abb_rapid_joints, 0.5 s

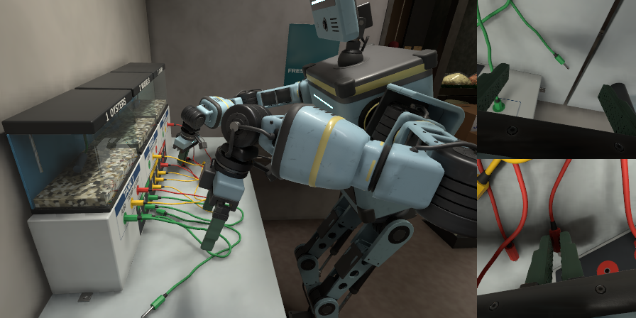R joints 90 30 -75 79 53 -87 77, 621 -227 32, 28 -18 -94, 51 86 -2, 11. L joints 126 74 -98 111 84 -80 38, 494 406 198, 33 1 -94, -1 100 1, 110. Torso joints 457. Base. Camera 478 856 545, -8 -90 -42, -100 7 3
T_ROB_R: MoveAbsJ [89.6,30.2,-75.1,79.4,52.7,-87.2,77.3], vmax, fine, tool0;
T_ROB_R: g_MoveTo 11.0;
T_ROB_L: MoveAbsJ [126.4,74.1,-98.2,111.1,84.5,-80.0,38.1], vmax, fine, tool0;
T_ROB_L: g_MoveTo 109.7;
Set_torso [456.7];
Set_base [0.0,0.0,0.0];

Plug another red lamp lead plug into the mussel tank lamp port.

T_ROB_R: MoveAbsJ [88.9,29.6,-75.3,78.1,52.2,-86.2,76.9], vmax, fine, tool0;
T_ROB_R: g_MoveTo 26.0;
